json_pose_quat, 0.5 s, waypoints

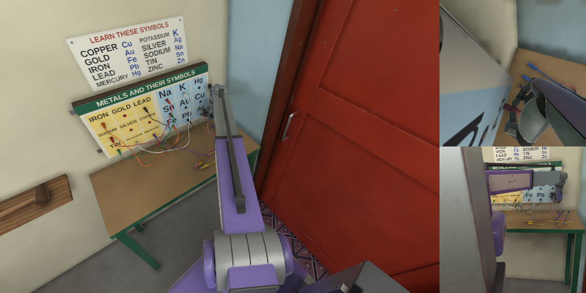R 749 -446 98, 53 60 -60, -13 -64 -76, 0, tips 15 35 105, 19 59 103, 7 32 70, -8 29 65, -17 31 57. Base. Camera 13 115 855, 48 -46 -75, -69 -72 0
{"arm": {"position": [0.749, -0.446, 0.098], "rotation": [0.388, -0.876, 0.176, -0.226], "gripper": 0.000, "thumb": [0.015, 0.035, 0.105], "index": [0.019, 0.059, 0.103], "middle": [0.007, 0.032, 0.070], "ring": [-0.008, 0.029, 0.065], "little": [-0.017, 0.031, 0.057]}, "base": [0.000, 0.000, 0.000]}

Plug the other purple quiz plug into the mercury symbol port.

{"arm": {"position": [0.746, -0.451, 0.103], "gripper": 0.006, "thumb": [0.017, 0.029, 0.104], "index": [0.018, 0.067, 0.105], "middle": [0.007, 0.033, 0.080], "ring": [-0.009, 0.031, 0.075], "little": [-0.017, 0.031, 0.065]}}
